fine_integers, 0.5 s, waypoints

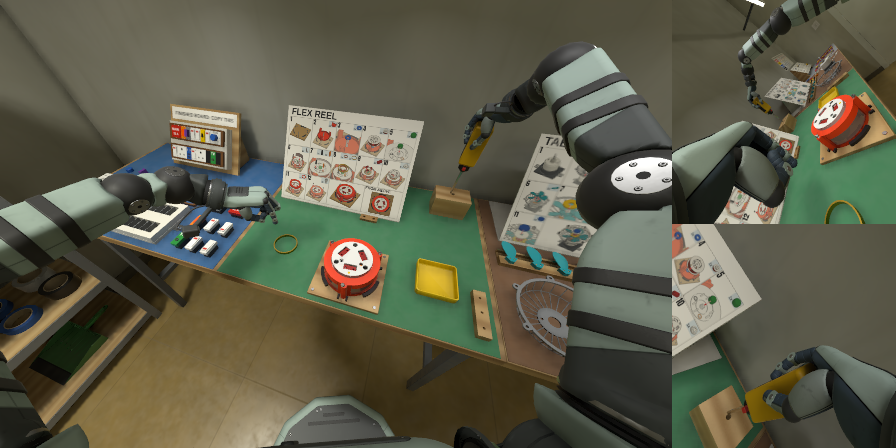R 670 -392 244, 9 5 -100, 99 -7 8, 21, tips 17 25 103, 23 50 103, -3 69 106, -15 64 102. L 510 121 146, 7 -42 -91, -14 89 -43, 0, tips 17 -37 67, 15 -40 104, 5 -37 62, -9 -34 55. Base. Camera 131 -2 521, 69 -4 -72, -6 -100 0
66996,-39237,24442,22710,21287,1457,2139,1662,2542,10290,2300,4958,10300,-252,6924,10558,-1455,6441,10240,50964,12149,14616,-2415,30197,-6733,0,1738,-3688,6741,1481,-4011,10428,494,-3662,6245,-852,-3358,5520,0,0,0

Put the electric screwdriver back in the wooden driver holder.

67185,-39449,24042,22830,21343,1306,665,1744,6432,7992,1713,3460,9610,331,4359,9765,-1264,5762,10145,51124,11993,14584,-2409,30231,-6785,0,1737,-3698,6712,1444,-4088,10482,489,-3622,6289,-855,-3359,5511,4,-2,1
